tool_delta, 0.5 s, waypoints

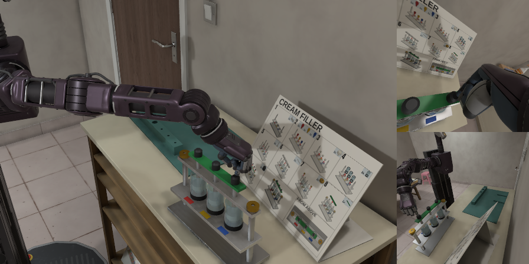R 85 605 811, 0 100 1, 99 0 -10, 0, tips 18 37 67, 14 41 105, 5 37 63, -8 33 56, -19 32 50. Base. Camera 862, 0 52 85, 100 1 0

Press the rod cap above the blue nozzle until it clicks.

R499498518500500500500t499500500i499500500m500500500r500500500l500500501
